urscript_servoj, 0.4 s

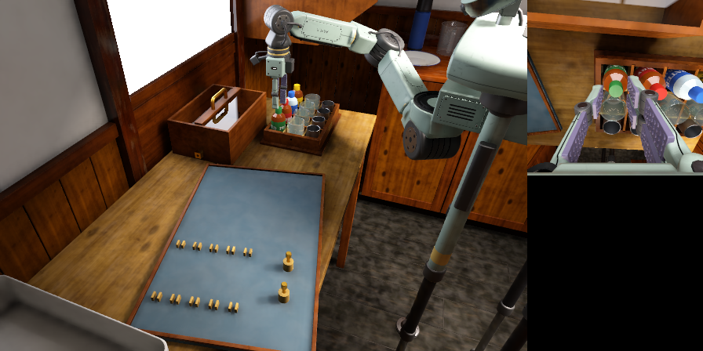R joints 52 109 -71 98 -68 106 36, 696 9 147, 0 0 -100, 27 -96 0, 32. Torso joints 585. Base. Camera 120 952 665, 45 -67 -59, -83 -55 -1
servoj([0.9000, 1.9069, -1.2308, 1.7027, -1.1824, 1.8439, 0.6364])
rq_move(186)
set_torso([0.585])
set_base([0.000, 0.000, 0.0000])

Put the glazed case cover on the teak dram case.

servoj([0.8090, 1.9255, -1.2264, 1.5994, -1.2425, 1.8775, 0.3607])
set_base([0.000, 0.000, 0.0001])
